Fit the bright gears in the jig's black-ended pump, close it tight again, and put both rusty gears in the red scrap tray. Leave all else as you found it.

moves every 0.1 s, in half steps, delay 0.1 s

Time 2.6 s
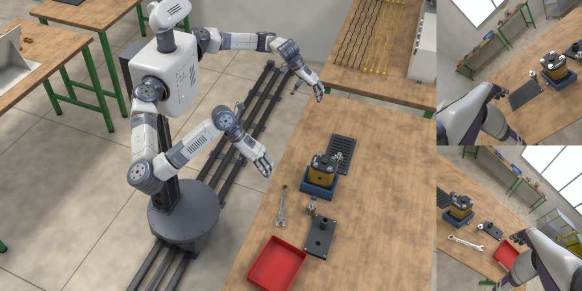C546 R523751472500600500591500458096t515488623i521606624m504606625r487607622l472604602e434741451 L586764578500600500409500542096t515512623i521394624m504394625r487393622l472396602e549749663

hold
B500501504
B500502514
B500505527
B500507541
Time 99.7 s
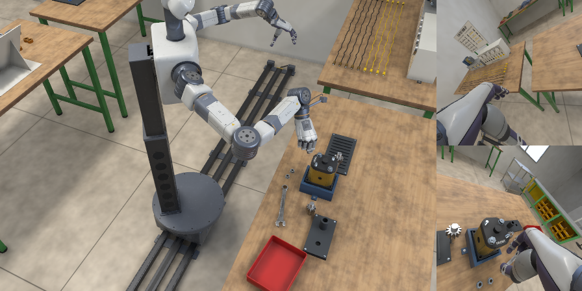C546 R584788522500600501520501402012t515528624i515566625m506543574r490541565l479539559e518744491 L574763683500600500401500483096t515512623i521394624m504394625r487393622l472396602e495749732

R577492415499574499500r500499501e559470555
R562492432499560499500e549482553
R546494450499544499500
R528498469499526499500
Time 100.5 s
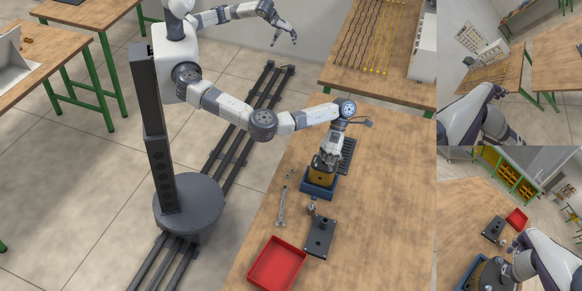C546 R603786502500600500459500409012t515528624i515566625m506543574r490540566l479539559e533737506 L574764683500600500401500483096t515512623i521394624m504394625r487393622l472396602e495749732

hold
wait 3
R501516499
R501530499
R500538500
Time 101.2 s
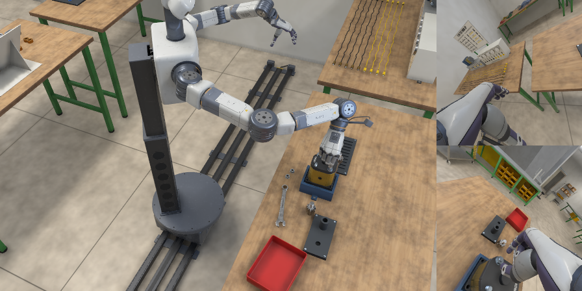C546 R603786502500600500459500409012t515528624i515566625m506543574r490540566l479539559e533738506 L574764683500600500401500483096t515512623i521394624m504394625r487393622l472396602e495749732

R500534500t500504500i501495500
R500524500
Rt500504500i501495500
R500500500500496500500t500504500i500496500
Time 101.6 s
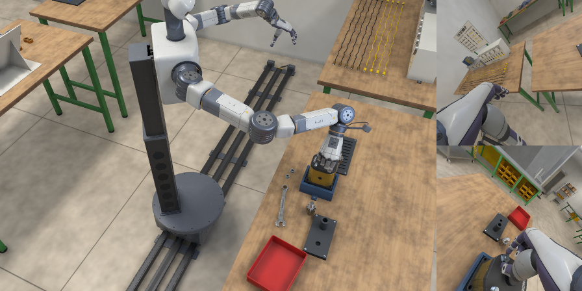C546 R603793502500600500459500409009t515530624i516563625m506543574r490540566l479539559e533741507 L574764683500600500401500483096t515512623i521394624m504394625r487393622l472396602e495749732

R500500500500490500500t500504500i499500500
R501500499500468500500t500502499i500496499
R501502499500442500500t500507498i501491497m500500498r500500498l500500499
R499500499500414500500t501512496i503485495m500500497r500500497l501500497e448484434
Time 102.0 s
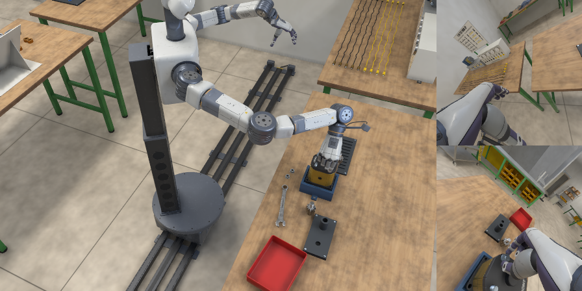C546 R603793502500600500467500406005t515533624i515562626m506544574r490540566l479539559e532740504 L574764683500600500401500483096t515512623i521394624m504394625r487393622l472396602e495749732

R499500499500396500500m500500497r500500497
R499500499500386500500t501513496i503485495m500500497r500500497l501501497
R500500500500384500500i502486495m500500497r500500497
R500500500501384499500m500500497r500500497l500500498
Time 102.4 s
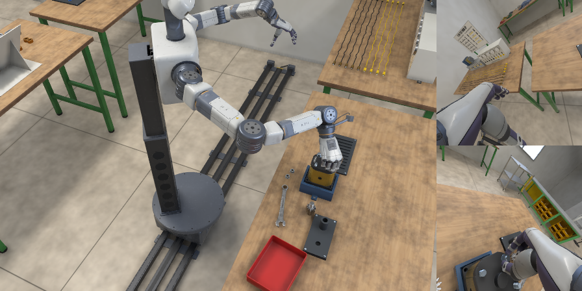C546 R603793502500600500533500405004t516533624i517560625m506544571r490540562l479539556e519738491 L574764683500600500401500483096t515512623i521394624m504394625r487393622l472396602e495749732

R500500500503386500500m500500497r500500497l500500498
R500500500501388499500
R500502500501394499500m500500497r500501498l500501498
R500502500501404499500
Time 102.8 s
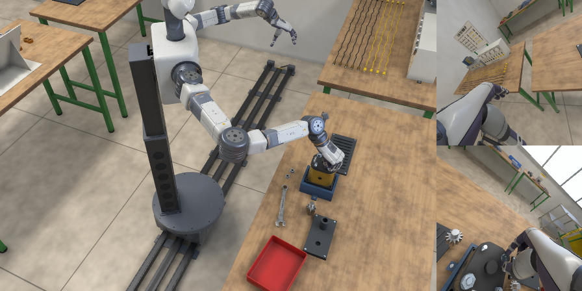C546 R603793502499600500585501447004t516533624i516560625m506544567r490540559l479540554e505736480 L574764683500600500401500483096t515512623i521394624m504394625r487393622l472396602e495749732

R501502499501412499500m500500497r500501498l500501498e486490491
R501502499500418500500
R501500499501420501500
R501502499501420501500t500513496m500501499r499502499l500501500
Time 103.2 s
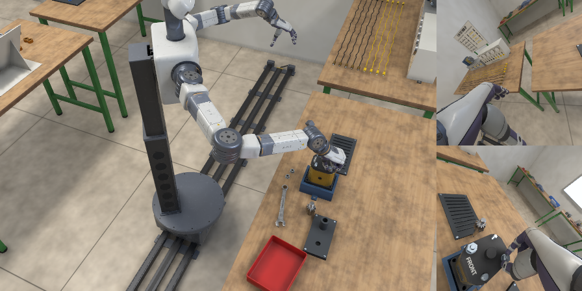C546 R603793502500600499599500516004t516533624i516560625m507544564r490541557l478541551e500734478 L574764683500600500401500483096t515512623i521394624m504394625r487393622l472396602e495749732

R501502499503418500500
R501502499501410499500
R501502499500402500500
R501502499500404500500
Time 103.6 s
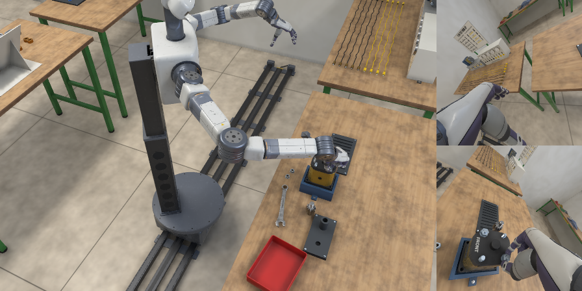C546 R603793502500600500574500567004t516533624i516560625m507545563r490543556l478542551e507737482 L574763683500600500401500483096t515512623i521394624m504394625r487393622l472396602e495749732

R501502499501410501500
R501502499500418503500t500511496i501488496
R501502499500450503500t500505499i501495499
R500500500499488501500t499499500i500501500
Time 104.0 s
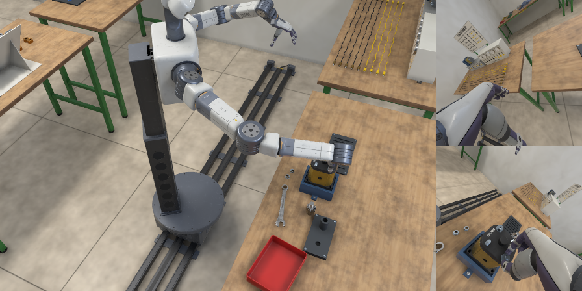C546 R603793502501600500522500597004t516533624i516560625m507545563r490543556l478542551e523740495 L574764683500600500401500483096t515512623i521394624m504394625r487393622l472396602e495749732

R501502499499534501500t499497500i500503500e456494459
R500502497499568501500t499496500i500504500
R497502497501590501500
R497500500500600500500
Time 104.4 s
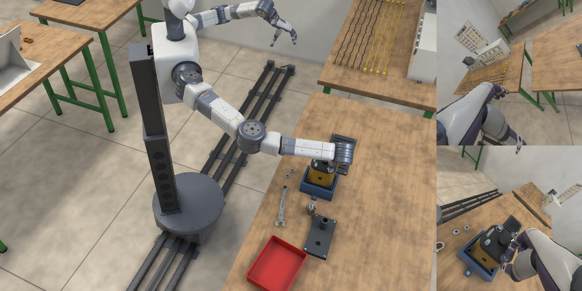C546 R604793502500600499535501594009t516530624i516562625m507545563r490543556l478542551e520739491 L574764683500600500401500483096t515512623i521394624m504394625r487393622l472396602e495749732

R500500500501600499500i499502500
R501502501500592497500i499502500
R500502500501584499500
R500500500500580500500
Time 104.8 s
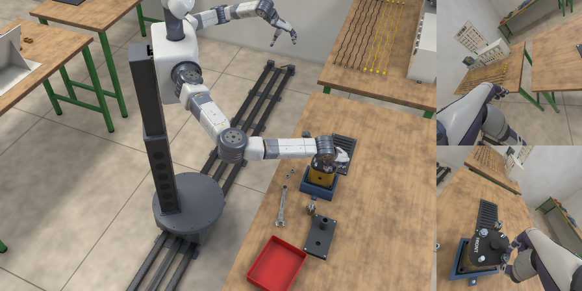C546 R603793502499600500585501552012t516528624i516565625m507545563r490543556l478542551e504736480 L574764683500600500401500483096t515512623i521394624m504394625r487393622l472396602e495749732

R501500499500580500500
R503500500499580499500
R501502501500582500500
R501502501500590500500i501500500
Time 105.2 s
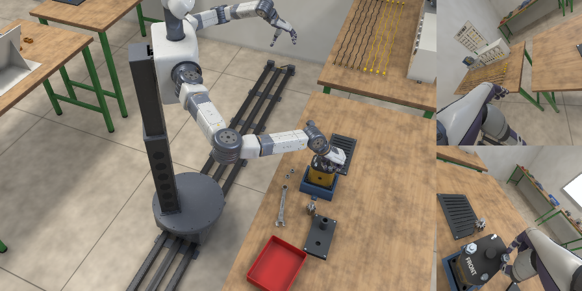C546 R603793502500600500600500501012t516528624i516566625m507545563r490543556l478542551e500735478 L574764683500600500401500483096t515512623i521394624m504394625r487393622l472396602e495749732

R500502500500602500500
R500502500500612500500i500499500e559512535
R501500499500624500500i499500500m500499502r500499501l500499501
R503500500499628501500e591512566
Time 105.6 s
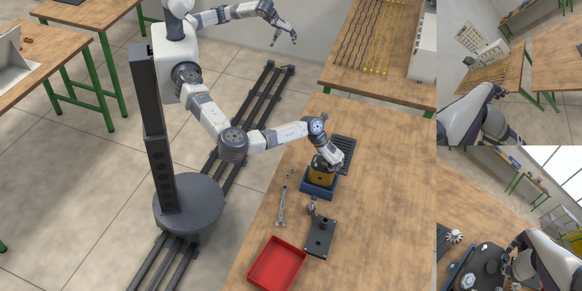C546 R603793502500600501580500439012t516528624i516565625m507545563r490543556l478542551e507736482 L574763683500600500401500483096t515512623i521394624m504394625r487393622l472396602e495749732

R501500501499628501500m500499503r500499502l500500501
R500500503499618501500t499505500i500496500m500499510r500498509l501498508
R498500504500598503500
R499502501500570503500i500496500
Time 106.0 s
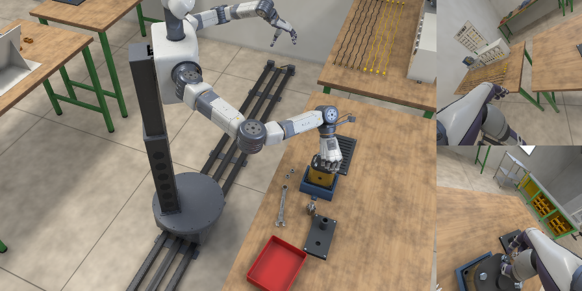C546 R603793502501600500516500401011t516528624i516565625m507544566r490541558l478541553e524739495 L574764683500600500401500483096t515512623i521394624m504394625r487393622l472396602e495749732

R497500500500544503500t500500499i500499500
R497500500500522503500t501505498i501494498m500501500r500501500l501500499
R500500500499506501500t501511497i501490497m500500497r500500497l501500497
R500500500500482500500t502514496i502488496
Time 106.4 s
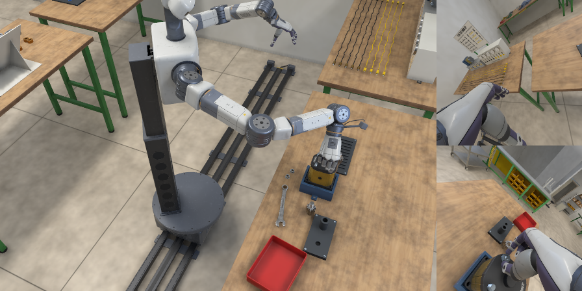C546 R603793502500600500472500404005t515532624i516561625m507543574r490540566l479539559e530741503 L574764683500600500401500483096t515512623i521394624m504394625r487393622l472396602e495749732

R500500500500454500500m500500497r500500497l501500497e472488463
R499500499500424500500i502487496m500500497r500500497
R500500497500396500500m500500497l500500498
R500500497501378501500m500500497r500500497l500500498
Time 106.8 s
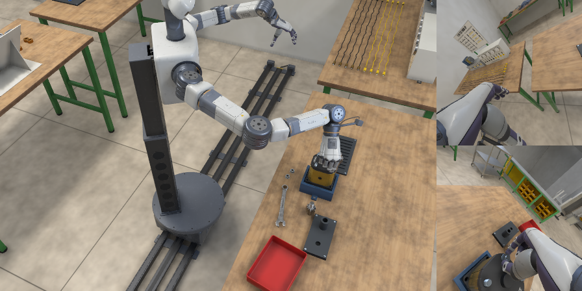C546 R603793502500600499499499400003t515534624i516561625m507543570r490540562l479539556e526739497 L574764683500600500401500483096t515512623i521394624m504394625r487393622l472396602e495749732

R501500499501372501500t501513496i502488496m500500497l500500498
R501500499501376499500m500500497r500501497l500501498e415476437
R500500500501380499500
R500500500501386499500t500513496m500500497r500501498l500501498
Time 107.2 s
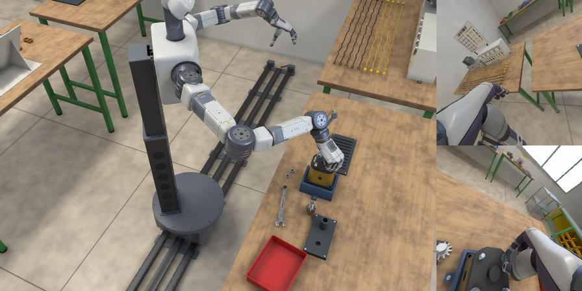C546 R603793502499600499574500432004t516533624i516560625m507544566r490540559l479540553e510736484 L574763683500600500401500483096t515512623i521394624m504394625r487393622l472396602e495749732

R501500499501400499500
R501500499501412499500
R501500499501418499500m500501499r500502499l500501499
R501500499503420500500
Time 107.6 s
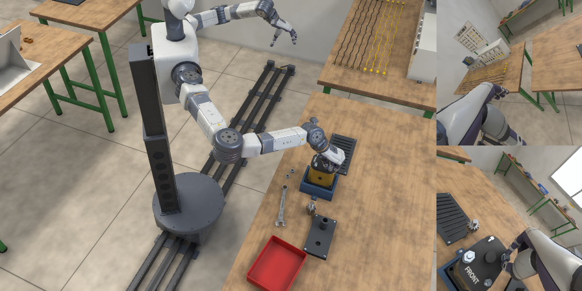C546 R603793502499600499600500497003t516534624i516561625m507544563r490541557l478541551e500734478 L574764683500600500401500483096t515512623i521394624m504394625r487393622l472396602e495749732

R501500499503420500500
R501500499503420500500
R503500500501412501500
R503500500500406500500
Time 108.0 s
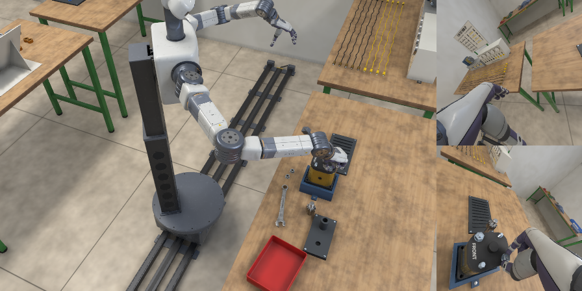C546 R603793502500600499587500549004t516534624i516561625m507545563r490542556l478542551e503736480 L574764683500600500401500483096t515512623i521394624m504394625r487393622l472396602e495749732

R503500500501406501500
R503500500501412501500
R503500500501418501500
R501500501501428501500t498512496
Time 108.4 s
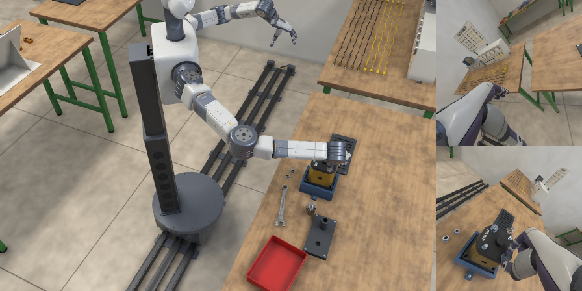C546 R603793502500600499543501591004t517534624i516561625m507545563r490542556l478542551e517740489 L574764683500600500401500483096t515512623i521394624m504394625r487393622l472396602e495749732

R499500501501456501500
hold
R500500500
hold
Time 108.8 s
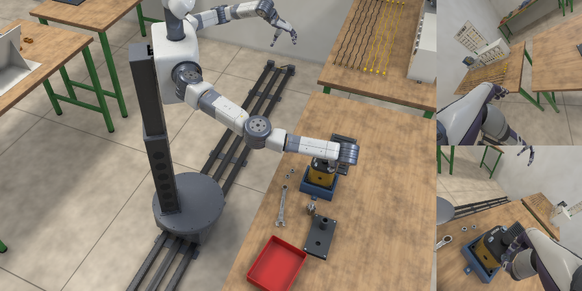C546 R603793502501600500511500599004t516534624i516561625m507545563r490542556l478542551e528740500 L574764683500600500401500483096t515512623i521394624m504394625r487393622l472396602e495749732

hold
R501500501499508501500t499511497i502488496
R501500501499520501500t499505499i501495499
R501500499500548500500t500500499i500501500
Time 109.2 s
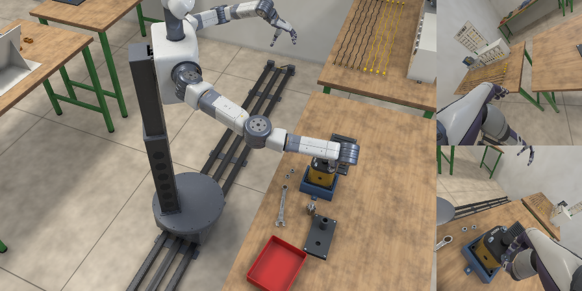C546 R603793502500600500512500599004t516533624i516560625m507545563r490542556l478542551e528740500 L574764683500600500401500483096t515512623i521394624m504394625r487393622l472396602e495749732

R500502497501574499500t500498500i499503500
R499500499501592499500t500497500i499504500
R497500500501598499500e411482433
R499500501501600499500i500501500
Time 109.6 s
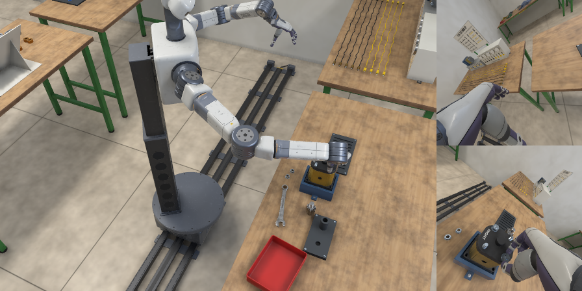C546 R603793502500600499553501585008t515531624i515564625m507545563r490542556l478542551e514741487 L574764683500600500401500483096t515512623i521394624m504394625r487393622l472396602e495749732

R499500501501594499500m500500502r500499502l500499501
R499500501501586499500t500499500i500501500m500497504r500497503l501497503
R500500500500582500500t500498500m499499507r500498506l500499504
R501500501500582500500m499500504r500499504l500499503
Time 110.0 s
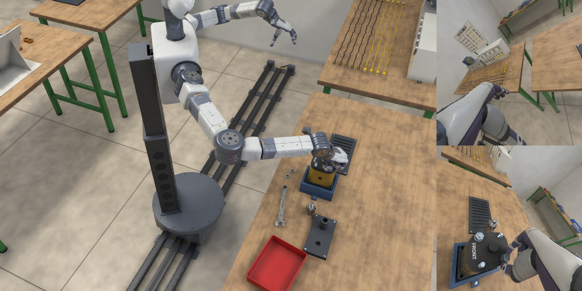C546 R603793502499600500593501536010t515529624i515565625m507543565r490541558l478540552e501736479 L574764683500600500401500483096t515512623i521394624m504394625r487393622l472396602e494749732

R501500501500582500500m500500503r500500503l500501504
R501500501499586499500m500500502r500500502l501499504
R500500500499596499500m500500502r500500502l501499504
R501500499500608500500m500500502r500500502
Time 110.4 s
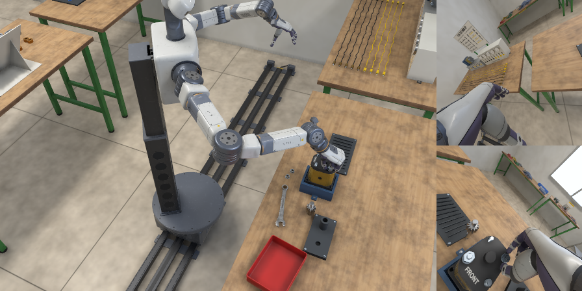C546 R603793502499600500598501482012t515528624i515566625m507542570r490540563l478540557e501736479 L574764683500600500401500483096t515512623i521394624m504394625r487393622l472396602e495749732

R501500499500618500500m500500502r500500502e569516543
R503500500500624500500m500500502
R501500501499626501500m500500502r500500501
R500502503500626503500t500504500i500496500m500501502
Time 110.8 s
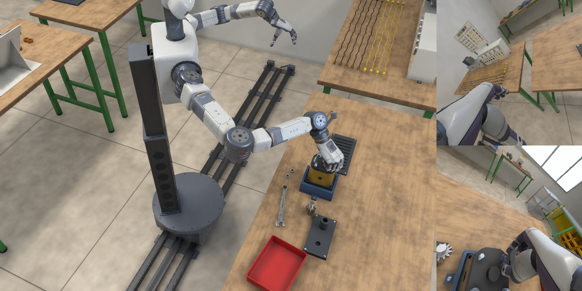C546 R603793502501600501566500425011t515528624i515566625m507542572r490540565l479539560e512739486 L574763683500600500401500483096t515512623i521394624m504394625r487393622l472396602e495749732

R499502501500612503500i500495500e580512578
R499502501500590503500t500504500
R499500501498558504500t500503500i501495500
R497500503500534503500t500499500i500499500
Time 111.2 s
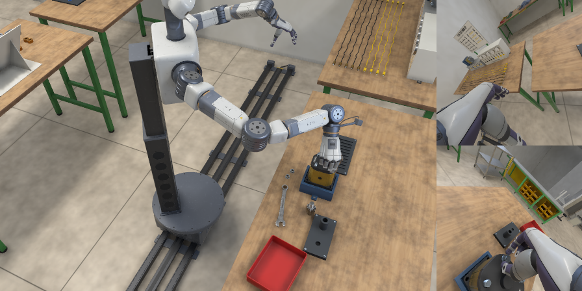C546 R603793502501600500487500401007t515531624i515562625m507543574r490540566l479539560e527742500 L574764683500600500401500483096t515512623i521394624m504394625r487393622l472396602e495749732

Rt501504499i501494498l500500499
R499500501500498500500t501510497i502489496m500500497r500500498l500500498
R500500500500472500500t501513496i502486495r500500497l501500497
R500500500500444500500m500500497
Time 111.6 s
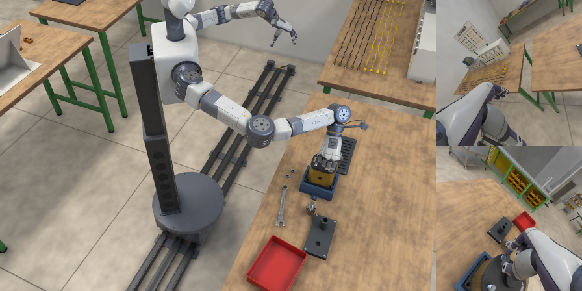C546 R603793502500600500473500404005t515532624i516560625m507543573r490540565l479539559e530743503 L574764683500600500401500483096t515512623i521394624m504394625r487393622l472396602e495749732

R500500500500410500500m500500497r500500497l501501497
R500500500500388500500m500500497r500500497e423482422
R499500499500374500500m500500497r500500497l500500498
R499500499500374500500m500500497r500500497l500500498
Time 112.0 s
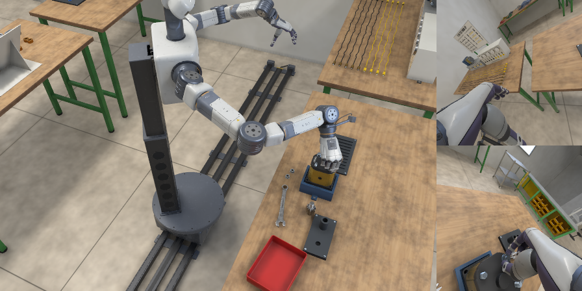C546 R603793502500600500527500404004t516533624i516560625m507544569r491540561l479540555e520741492 L574764683500600500401500483096t515512623i521394624m504394625r487393622l472396602e495749732

R500500500501378499500
R500500500503380500500m500500497r499501498l500501498
R500498500503392500500
R501498499501406499500
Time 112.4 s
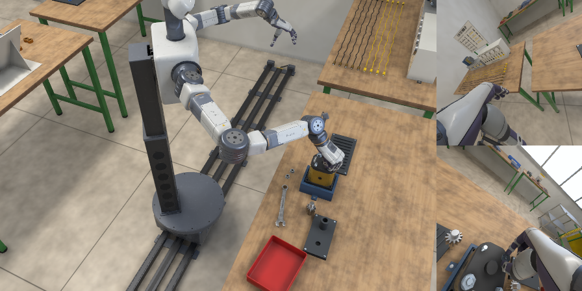C546 R603793502499600499590501456004t516533624i516560625m507544566r490540558l479540553e504737481 L574764683500600500401500483096t515512623i521394624m504394625r487393622l472396602e495749732

R501500499501416499500t499511497m500501498r500501499l500501499
R501500499501418499500
R501500499501418499500
R501500499501418499500r500502499l500501499e524504511
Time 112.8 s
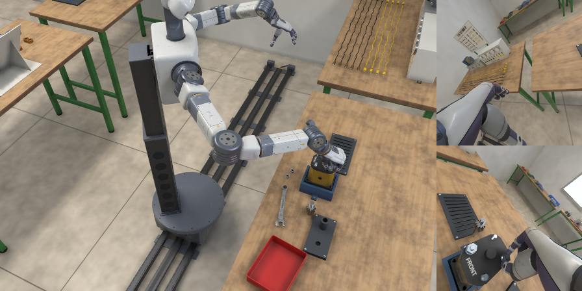C546 R603793502499600499600501509004t516533624i516560625m507544563r490541557l478541552e500737478 L574764683500600500401500483096t515512623i521394624m504394625r487393622l472396602e495749732

R501500499501414501500
R501500499501410501500
R501500499501406501500
R501500499501408501500
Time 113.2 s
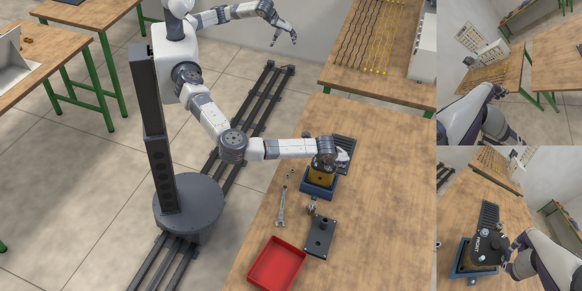C546 R603793502500600499574501568004t516533624i516560625m507545563r490543556l478542551e507739482 L574764683500600500401500483096t515512623i521394624m504394625r487393622l472396602e495749732

R501500499500412500500
R501500499500420500500i502488496
R500500500501446501500t499505499i501494499
R500500500500486503500t499499500i500501500
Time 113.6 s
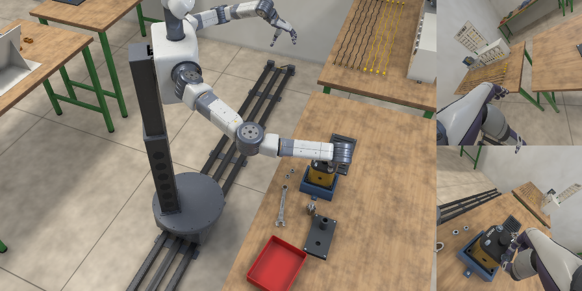C546 R603793502501600500523500597004t517533624i516560625m507545563r490543556l478542551e523741495 L574763683500600500401500483096t515512623i521394624m504394625r487393622l472396602e495749732

R501500499500530503500t499497500i499502500
R500500497499566501500t499497500i499504500e427496429
R497500497500588500500i500503500
R494500500500600500500
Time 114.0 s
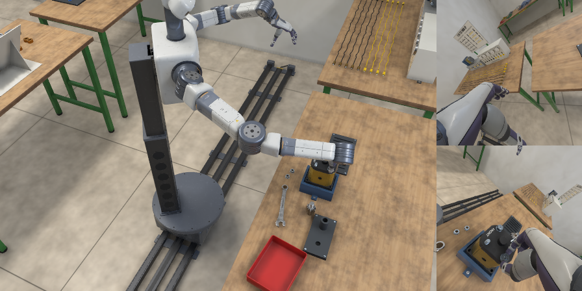C546 R604793502500600499534501594009t516530624i515563625m507545563r490543556l478542551e520741492 L574764683500600500401500483096t515512623i521394624m504394625r487393622l472396602e495749732

R496500501503600500500
R500498503501594499500
R501500501501586499500
R501500501501584499500i500501500m500499505r500500503l500498504
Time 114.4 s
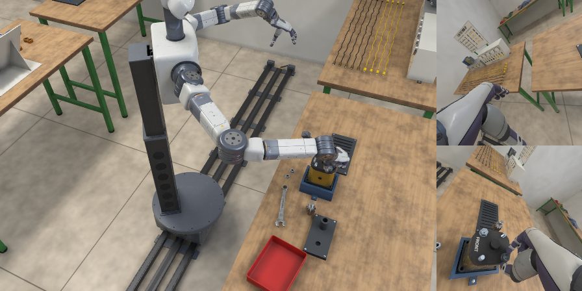C546 R603793501499600499584501554010t516529624i515565625m507545563r490543556l478542551e504738480 L574763683500600500401500483096t515512623i521394624m504394625r487393622l472396602e495749732

R500500500501584499500t499499500m500499504r500499504l500499503
R499500501500584500500m499499508r500498507l501498506
R500498500500584500500t499499500r500499504l500500503
R501500501500596500500m500501504r500501503l500500503
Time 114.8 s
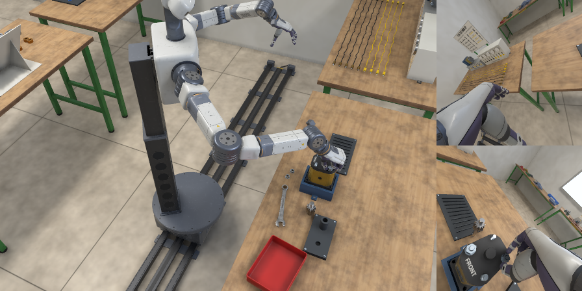C546 R603793502499600500600501500011t516529624i515566625m507543568r490541561l478540555e500736478 L574764683500600500401500483096t515512623i521394624m504394625r487393622l472396602e495749732

R501500501500612500500m500500502r500500502l500500502
R501502501499622499500m500500502
R503500500497626500500m500500502
R501500501499628501500t500499500r500499501l501500501e593520572
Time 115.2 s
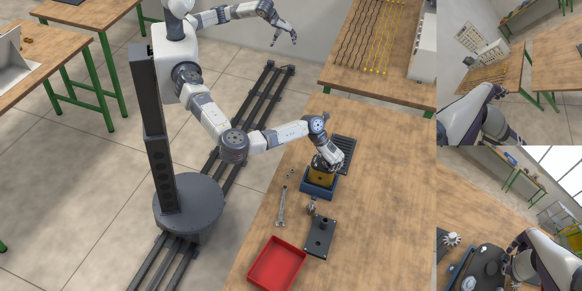C546 R603793502500600501576500434011t515528624i516566625m506543573r490541564l478540558e508739483 L574764683500600500401500483096t515512623i521394624m504394625r487393622l472396602e495749732

R499500501500628503500t500503500i500497500r500499502l501499501
R499500501500612503500t500505500i500495500
R497502503500590503500i500495500
R499502501500562503500t499504500i500495500e543502550
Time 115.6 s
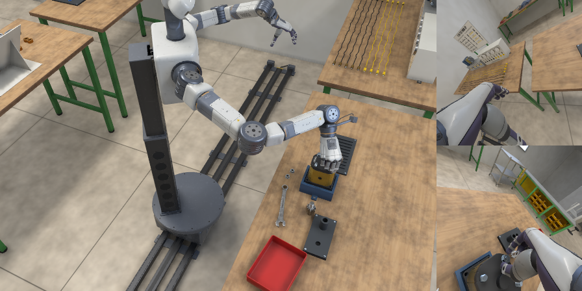C546 R603793502501600500503500400008t515530624i516563626m506543574r490540566l479539559e524743497 L574764683500600500401500483096t515512623i521394624m504394625r487393622l472396602e495749732

R499502501500538503500t500503499i500496499
Rt501507498i501491497m500500498r500500498l500500498
R499500501499500501500t502513496i502487495m500500497r500500497
R500500500500472500500t502513496m500500497r500500497l501500497
